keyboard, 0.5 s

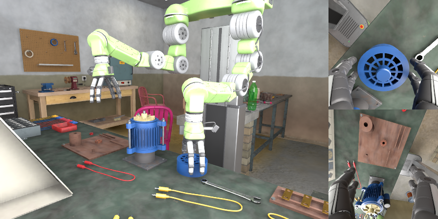R -259 126 951, 10 99 -5, 43 0 90, 126, tips 19 -71 148, 18 71 148, -18 71 148, -18 -71 148. L 103 323 718, 0 100 0, 8 0 -100, 121, tips 18 68 146, 18 -68 146, -18 -68 147, -18 68 147. Base. Camera 356, 0 18 98, 100 -1 0

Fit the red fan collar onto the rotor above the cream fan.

R> a6 f1 w8 x10 thumb 0 15 0 index 0 -8 0 middle 0 -9 0 ring 0 8 0 L> x14 thumb 0 -10 0 index 0 9 -1 middle 0 7 -1 ring 0 -8 -1
